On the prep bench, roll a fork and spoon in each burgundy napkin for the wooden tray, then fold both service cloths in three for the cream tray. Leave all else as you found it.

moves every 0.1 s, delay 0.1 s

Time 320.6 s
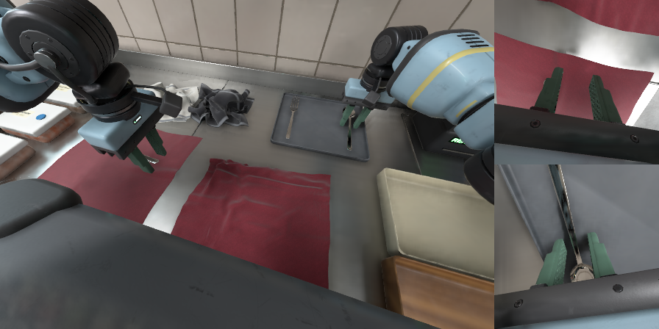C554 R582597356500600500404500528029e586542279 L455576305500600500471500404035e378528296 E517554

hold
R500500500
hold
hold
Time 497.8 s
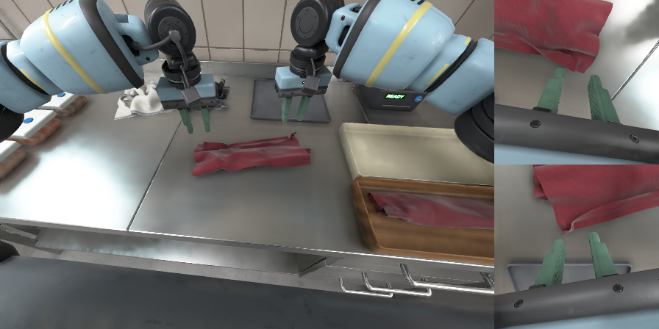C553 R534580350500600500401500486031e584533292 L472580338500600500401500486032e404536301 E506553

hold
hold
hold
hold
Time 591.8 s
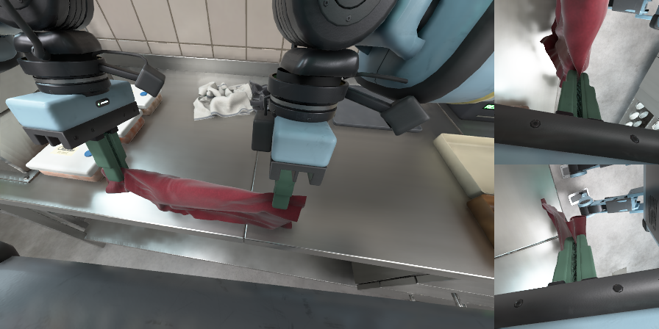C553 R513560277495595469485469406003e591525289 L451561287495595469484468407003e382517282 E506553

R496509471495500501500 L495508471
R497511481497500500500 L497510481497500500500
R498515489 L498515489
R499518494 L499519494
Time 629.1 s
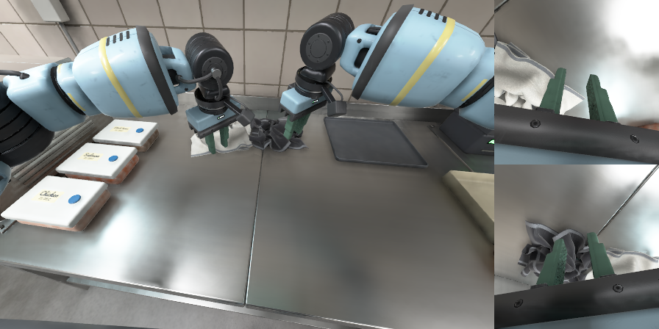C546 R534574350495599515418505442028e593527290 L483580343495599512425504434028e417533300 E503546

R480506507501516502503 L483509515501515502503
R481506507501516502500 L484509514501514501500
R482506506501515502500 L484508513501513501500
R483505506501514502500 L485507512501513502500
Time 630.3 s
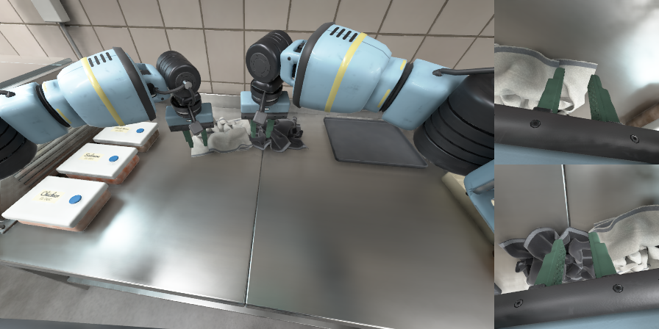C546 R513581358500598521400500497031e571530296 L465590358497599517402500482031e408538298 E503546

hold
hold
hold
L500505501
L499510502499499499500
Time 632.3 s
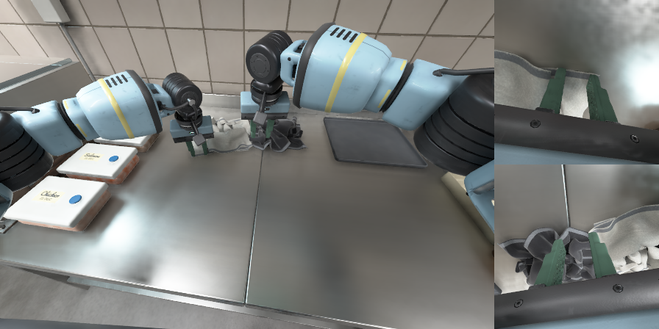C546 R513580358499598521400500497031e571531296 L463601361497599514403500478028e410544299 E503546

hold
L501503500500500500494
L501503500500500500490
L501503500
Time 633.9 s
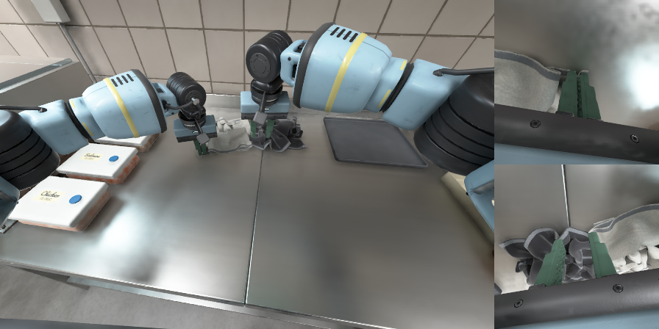C546 R513580358499598521400500497031e571531296 L465601361497599514403500477002e412544300 E503546

hold
hold
L499498499
L498492499
L496485499
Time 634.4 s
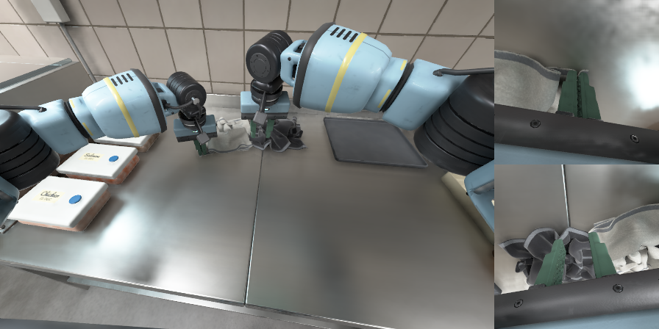C546 R513580358499598521400500497031e571530296 L465601361497599514403500477002e412544299 E503546

L495482497
L494480496
L493478496
L492477495
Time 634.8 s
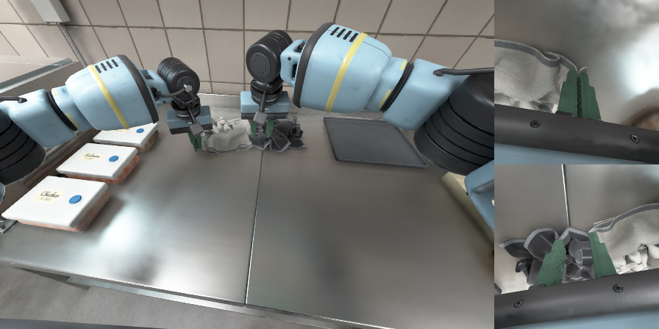C546 R513580358499598521400500497031e571530296 L463592360497599514403500477002e409541299 E503546

L490477494e490486495
Re500497500 L489476492e489485494
L487475491
L486475490
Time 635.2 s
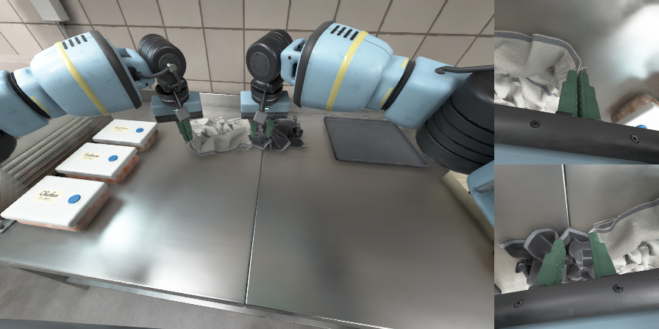C546 R513580357499598521400500497031e571530295 L459583357497599514403500477002e405534296 E503546

L485478488
L486478488
L486480489
L487483490
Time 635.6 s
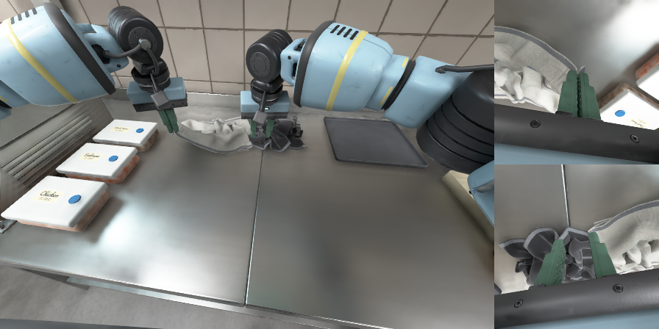C546 R513580358499598521400500497031e571529295 L452571352497599514403500477002e398530292 E503546

L489486491
L494492495
hold
hold
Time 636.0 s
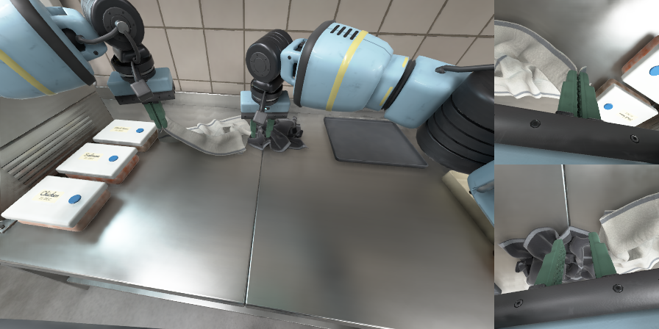C546 R513580358499598521400500497031e571529296 L448566349497599513403500477002e394528290 E503546

hold
L500500500
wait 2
R505499496499501500500 L499503493500499500500
R510498492 L497507485499498500500
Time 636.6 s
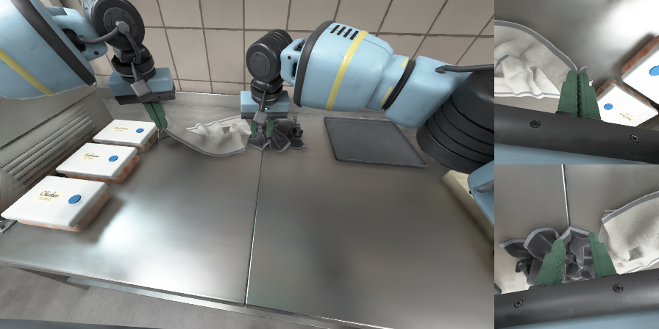C546 R513580357499598521400500497031e571529295 L448567348497599513403500477002e394528290 E503546

R513497489499502500500 L496510481499498500500
R515496488499502500500 L496511479499497500500
R517496487499503500500 L497512477498496499500
R518497485499503500500 L498513475498496499500
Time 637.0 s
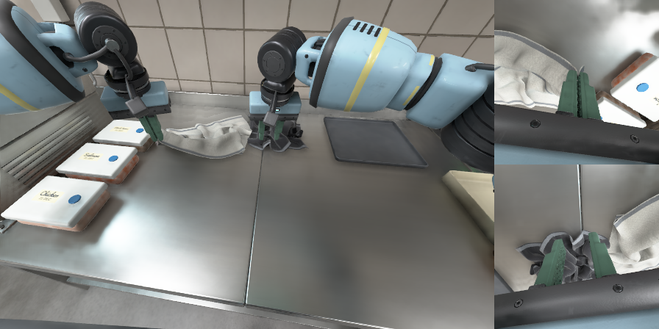C546 R518579353500598520400500499031e578528294 L447571341497599512404500474002e389530286 E503546

R520498483498503500500 L498514473498497500500e488503490
R522498481498503500500 L499514472497496500500
R523499480498504500500 L502514471497492499500
R524500479498505500500 L506516469498490499500
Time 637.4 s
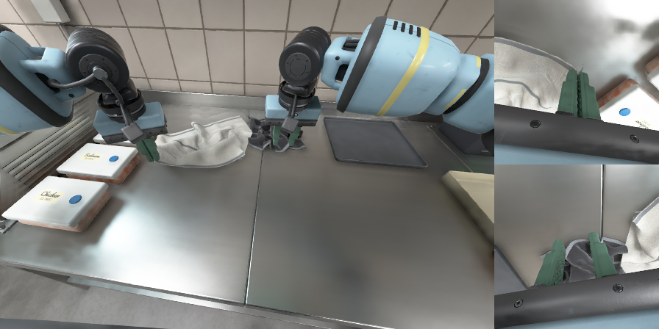C546 R528578345501598518400500505031e589528291 L446578328497600508406500466002e383533282 E503546

R525500478498505500500e528496487 L514516468498488499500
R526500476498505500500 L522516468498487499500
R527500476498505500500 L527515471498487499500
R527501476498505500500 L529513476498486498500e514501512
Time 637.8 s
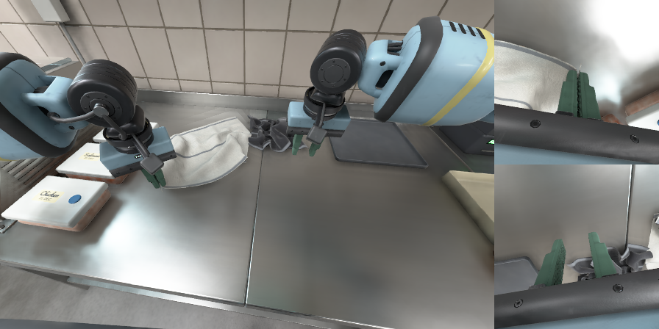C546 R540578334502599515401500513031e602527286 L453585313497600505414500450002e382535282 E503546

R526501476498505500500 L530511482498487498500e517500514
R526501476498505500500 L529509487498488499500e519499515
R527502476498505500500 L529508489498489499500
R526503476498505500500 L529507491499490499500
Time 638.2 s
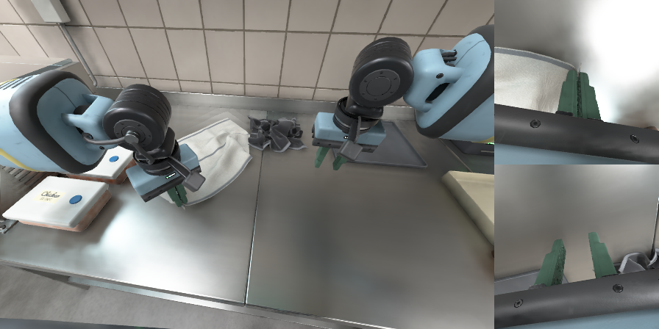C546 R551579324503599513402500520031e614527278 L466590306498600502425500434002e390536288 E503546

R524502477498504501500 L530506493500491499500
R523502478498504501500 L530505494500491499500
R522503479498504500500 L528504495499491498500
R520503481498503500500 L526503496499492498500
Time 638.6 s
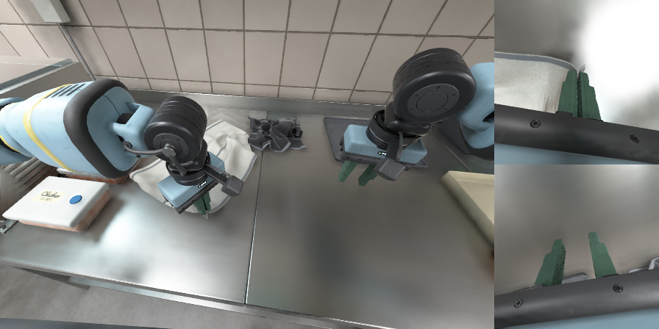C546 R562580313502599510404499527031e625530269 L479593302499600501435500424002e401537295 E503546

R518502483499503500500 L523502497499494499500
R515502486499503500500 L520501498500495500500
R508501492 L512500499500497500500
hold
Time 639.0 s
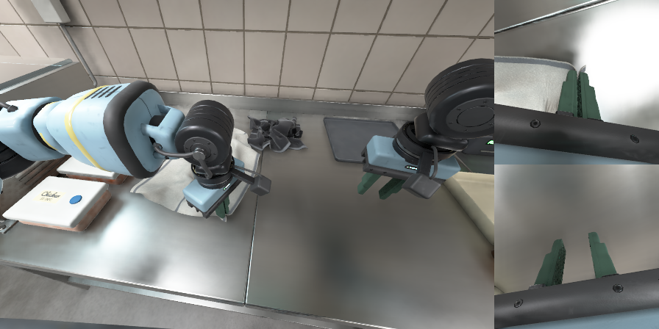C546 R569581307502600509405500531031e632532260 L488593301500600500442500419002e411538299 E503546

R500500500
hold
hold
R501501498 L507501497500498500500
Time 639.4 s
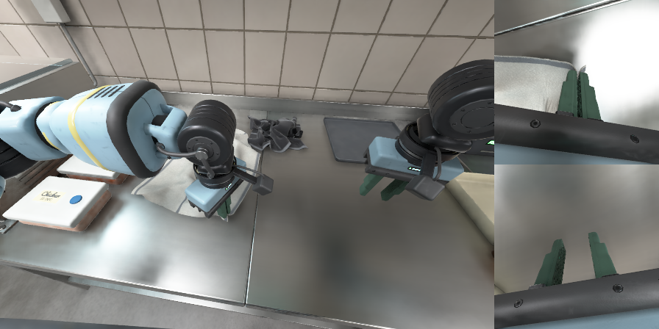C546 R569581306502600508405500531031e632532260 L489593301500600500443500418002e412538299 E503546

R502501495 L515502493500497500500e513496504
R503501493 L520502491500496500500
R504502492 L523503489500495500500
R504503492 L525505488500495500500
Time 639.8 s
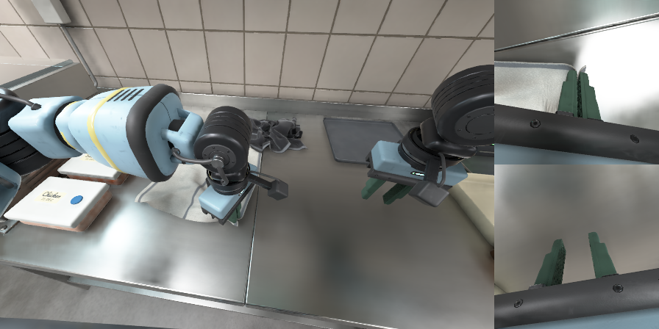C546 R570582304502600508405500531031e633532258 L496595298500600500447500415002e417537301 E503546

R504502491 L526505488500495499500
R504502490 L526507488500495499500
R504502491 L526508488500496500500
R504502492 L525508489500497500500
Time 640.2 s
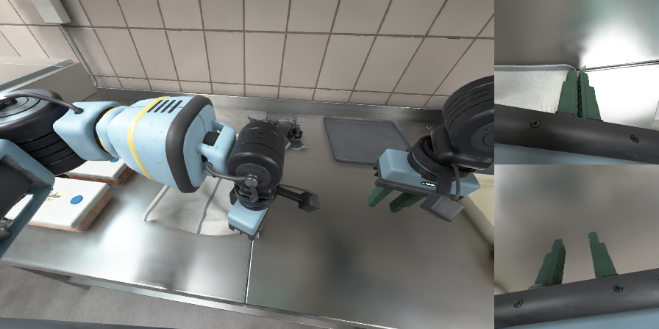C546 R572583300502600508405500531031e636533255 L507597293500600500453500412002e429539303 E503546

R504502492 L523509490500497500500
R503502493 L519508491500497499500
R502501494 L515507493500497499500
R501501496 L509504496
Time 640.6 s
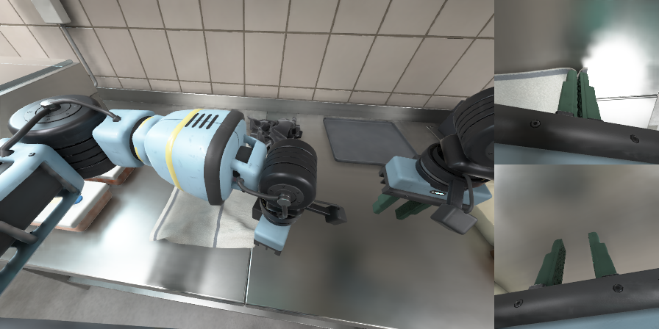C546 R574584297502600508405500531031e637534252 L516601289500600500457500410002e440541304 E503546

hold
L500500500
hold
L500500500500500500510
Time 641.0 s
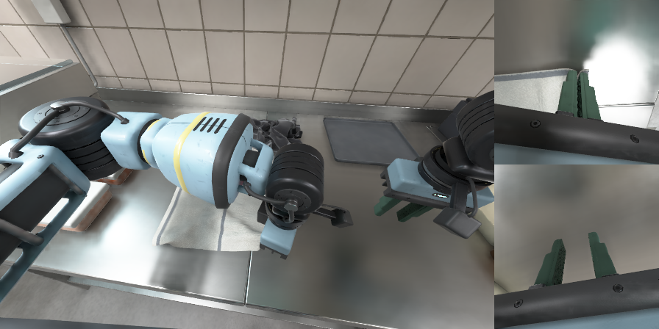C546 R574584296502600508405500531031e638534251 L518602288500600500458500409002e442542304 E503546

L500500500500500500506
L500500500500500500507
L500499500
hold
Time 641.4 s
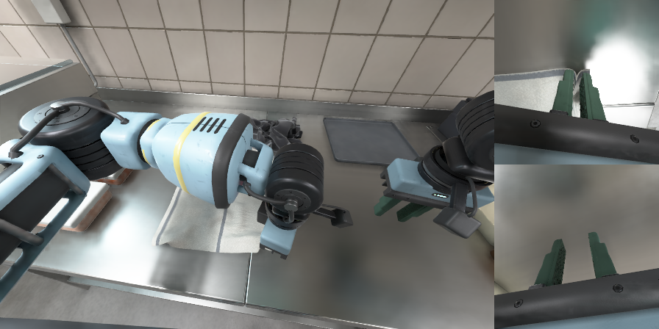C546 R574584296502600508405500531031e638534251 L518602288500600500458500409010e442542304 E503546

hold
L500500500500500500508
L500499500
L500497500500500500504
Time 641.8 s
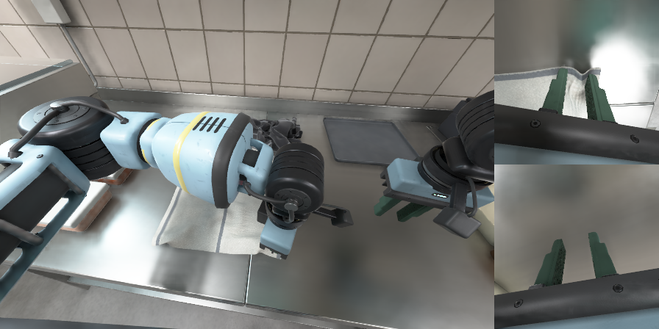C546 R574584296502600508405500531031e638534251 L518601288500600500458500409024e442542304 E503546

L500493500
L500490500
L499490501500502501500
L499492501500503501500
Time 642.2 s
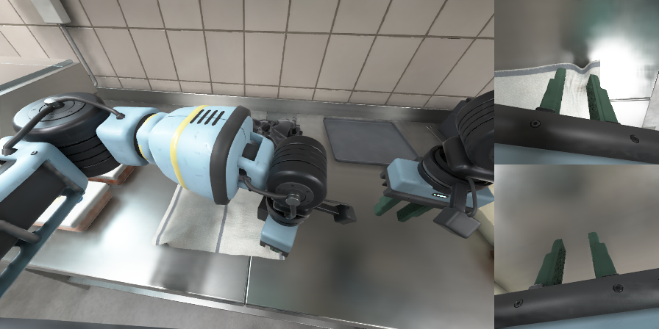C546 R574584296502600508405500531031e638534251 L518598288500600500458500409028e442540304 E503546

L498491501500503501500
L497489501501504501500
L497489502501505501500
L496489502500505501500
